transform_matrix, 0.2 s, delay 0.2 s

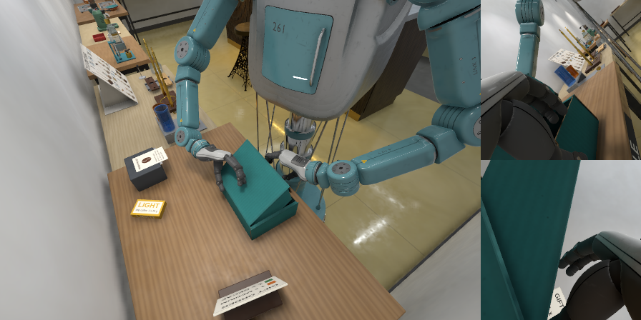R 416 36 104, 30 75 -59, -33 67 67, 80, tips 14 -1 124, 21 94 125, 4 94 126. L 263 91 78, 5 -50 -86, -10 86 -51, 53, tips 16 -13 124, 21 -81 126, 3 -81 125. Base. Camera 635 351 631, -43 -51 -74, -71 70 -7
right matrix: -0.896 -0.328 0.300 0.416 0.006 0.666 0.746 0.036 -0.444 0.670 -0.595 0.104; gripper: 0.080; thumb: 0.014 -0.001 0.124; index: 0.021 0.094 0.125; middle: 0.004 0.094 0.126
left matrix: -0.994 -0.099 0.054 0.263 -0.113 0.857 -0.503 0.091 0.003 -0.506 -0.863 0.078; gripper: 0.053; thumb: 0.016 -0.013 0.124; index: 0.021 -0.081 0.126; middle: 0.003 -0.081 0.125
base: 0.000 0.000 0.000

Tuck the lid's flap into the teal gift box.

right matrix: -0.805 -0.516 0.291 0.404 -0.232 0.727 0.647 0.040 -0.545 0.453 -0.705 0.093; gripper: 0.077; thumb: 0.022 0.002 0.125; index: 0.022 0.093 0.125; middle: 0.004 0.094 0.125
left matrix: -0.992 -0.112 0.061 0.265 -0.128 0.857 -0.500 0.091 0.004 -0.503 -0.864 0.078; gripper: 0.054; thumb: 0.016 -0.012 0.124; index: 0.022 -0.081 0.126; middle: 0.003 -0.083 0.125
